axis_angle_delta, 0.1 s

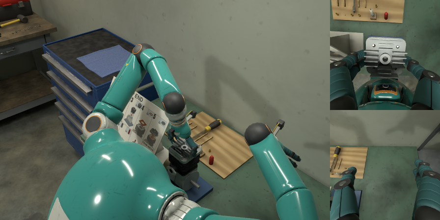R 463 -252 306, 70 6 -72, 8 -100 0, 126, tips 0 -75 146, 12 74 147, -12 74 147. L 303 12 232, 26 1 -97, 1 -100 -1, 84, tips 0 51 145, 12 -50 146, -12 -49 147. Base. Camera -290 -567 1017, 52 61 -60, 76 -65 0

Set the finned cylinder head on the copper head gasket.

right position: 0.0 0.0 0.0; rotation: 0.63 0.76 0.11 0.1; thumb: 0.0 0.0 0.0; index: 0.0 0.0 0.0; middle: 0.0 0.0 0.0
left position: -0.1 0.0 -0.2; rotation: -0.56 -0.57 -0.60 0.8; gripper: 6.9; thumb: 0.0 -2.4 -0.2; index: 0.0 2.0 -0.1; middle: 0.0 2.0 -0.1
base: 0.0 0.0 0.0
